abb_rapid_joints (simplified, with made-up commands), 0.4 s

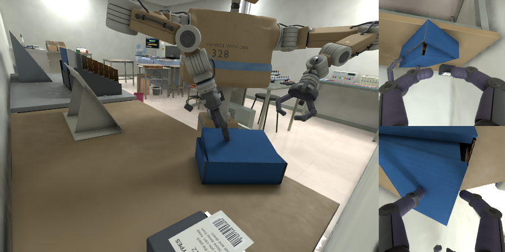R joints 92 34 -104 112 -50 -9 -15, 390 -107 106, 17 41 -89, -99 4 -16, 59, tips 0 -37 146, 0 38 147. L joints 102 50 -122 134 -22 -26 19, 377 124 162, 42 -57 -70, 74 67 -10, 26, tips 0 22 130, 0 -21 131. Torso joints 518. Base. Camera 928 -316 352, -91 16 -38, 14 99 8
T_ROB_R: MoveAbsJ [91.9,33.9,-104.5,112.4,-50.3,-8.6,-14.8], v10, fine, tool0;
T_ROB_R: g_MoveTo 58.8;
T_ROB_R: Set_thumb [0.0,-37.2,145.9];
T_ROB_R: Set_index [0.0,38.2,146.6];
T_ROB_L: MoveAbsJ [102.3,50.0,-122.5,134.1,-22.0,-26.4,19.0], v10, fine, tool0;
T_ROB_L: g_MoveTo 26.0;
T_ROB_L: Set_thumb [0.0,21.7,129.9];
T_ROB_L: Set_index [0.0,-20.9,130.6];
Set_torso [518.1];
Set_base [0.0,0.0,0.0];

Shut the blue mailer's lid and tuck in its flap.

T_ROB_R: MoveAbsJ [90.4,30.9,-104.2,102.1,-52.6,5.4,-15.9], v150, fine, tool0;
T_ROB_R: g_MoveTo 54.3;
T_ROB_R: Set_thumb [0.0,-33.8,146.1];
T_ROB_R: Set_index [0.0,37.1,146.6];
T_ROB_L: MoveAbsJ [102.2,50.1,-122.5,134.3,-21.9,-26.6,18.8], v10, fine, tool0;
T_ROB_L: g_MoveTo 26.6;
T_ROB_L: Set_thumb [0.0,21.6,129.9];
T_ROB_L: Set_index [0.0,-21.1,130.7];
Set_base [-0.1,0.0,0.0];
